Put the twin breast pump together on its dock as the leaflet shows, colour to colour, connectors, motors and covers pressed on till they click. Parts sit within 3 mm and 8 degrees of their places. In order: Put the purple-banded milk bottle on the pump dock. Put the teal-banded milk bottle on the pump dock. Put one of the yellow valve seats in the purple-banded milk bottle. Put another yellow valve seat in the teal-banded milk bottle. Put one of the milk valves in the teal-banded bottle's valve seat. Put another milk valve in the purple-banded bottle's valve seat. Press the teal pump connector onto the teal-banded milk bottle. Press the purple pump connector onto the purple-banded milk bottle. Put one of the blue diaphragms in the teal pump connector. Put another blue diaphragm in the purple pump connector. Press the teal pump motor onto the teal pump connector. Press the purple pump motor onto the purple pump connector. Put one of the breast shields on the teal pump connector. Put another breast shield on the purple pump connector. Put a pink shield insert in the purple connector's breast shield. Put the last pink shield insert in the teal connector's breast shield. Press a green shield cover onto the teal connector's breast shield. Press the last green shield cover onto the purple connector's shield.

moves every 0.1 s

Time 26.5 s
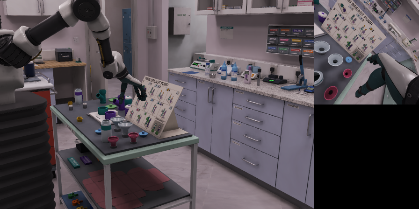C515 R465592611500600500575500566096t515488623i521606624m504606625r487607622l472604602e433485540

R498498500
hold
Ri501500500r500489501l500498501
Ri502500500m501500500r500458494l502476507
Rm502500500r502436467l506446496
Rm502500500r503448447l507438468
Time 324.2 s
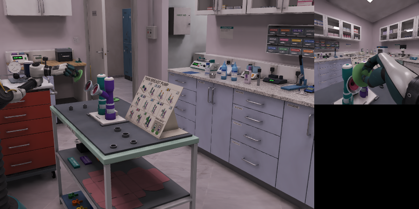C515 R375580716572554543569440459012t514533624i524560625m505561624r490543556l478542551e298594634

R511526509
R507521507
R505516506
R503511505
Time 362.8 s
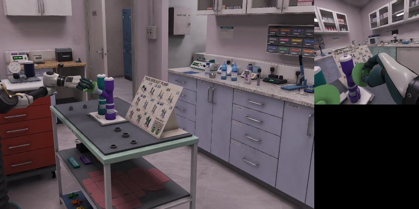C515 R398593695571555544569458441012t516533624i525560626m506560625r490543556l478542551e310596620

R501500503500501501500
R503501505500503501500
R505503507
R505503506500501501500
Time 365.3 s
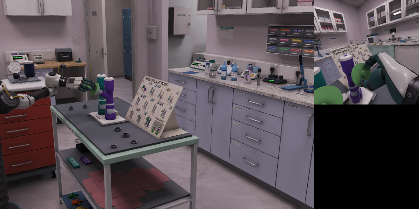C515 R400595696572554543567460437039t515520624i524574625m506574626r491539564l479539559e309598625

R493494496
R486488491
R480482487500500499500
R477479485
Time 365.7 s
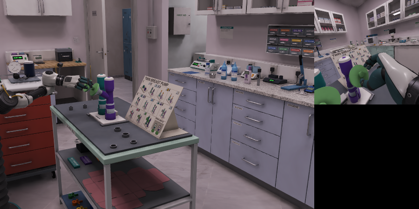C515 R396591693573554543567460437038t515520624i524573625m506573625r491540566l479539559e309596620

R476480485
R477482487
R480485491
R483488494
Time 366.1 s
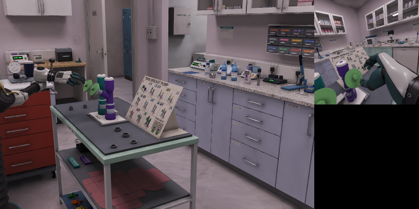C515 R387584687573553543567460437038t515520624i524573625m506573625r491540566l479539559e310591611

R489493497
R495496499
hold
hold
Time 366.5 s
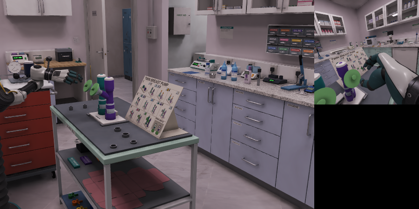C515 R384582686573554543567460437038t515520624i524573625m506573625r491540566l479539559e311590609

hold
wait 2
R499499502
hold
R499499502
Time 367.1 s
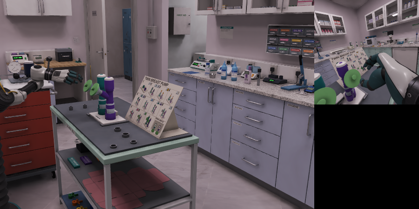C515 R384582686573554543567460437038t515520624i524573625m506573625r491540566l479539559e310591609

hold
hold
hold
hold
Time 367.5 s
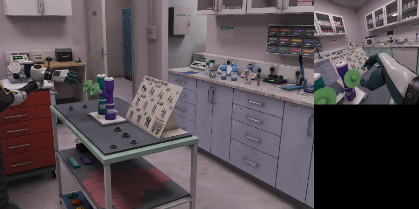C515 R384583687573554543567460437038t515520624i524573625m506573625r491540566l479539559e310591609

hold
hold
hold
hold
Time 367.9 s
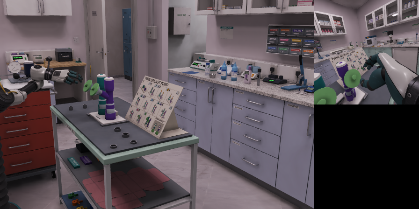C515 R384583686573554543567460437038t515520624i524573625m506573625r491540566l479539559e310591609

done
